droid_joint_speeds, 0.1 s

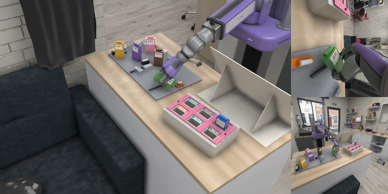R joints -10 80 28 -29 -40 -15, 679 31 946, 20 -57 -79, 89 44 -9, 45, tips 15 15 122, 24 75 123, 6 74 122, -8 28 66, -17 31 58. Torso joints 709. Base. Camera 1453 959 1869, -44 -61 -65, -82 58 1

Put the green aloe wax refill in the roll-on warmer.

[0.17, 0.19, 0.075, 0.79, -0.28, -0.33, 0.67, 0.000, 0.000, 0.000, 0.000, 0.000, 0.000, 0.000, 0.000, 0.000, 0.000, 0.000, 0.000, 0.000, 0.000, 0.000, 0.000, 0.000, 0.000, 0.00]
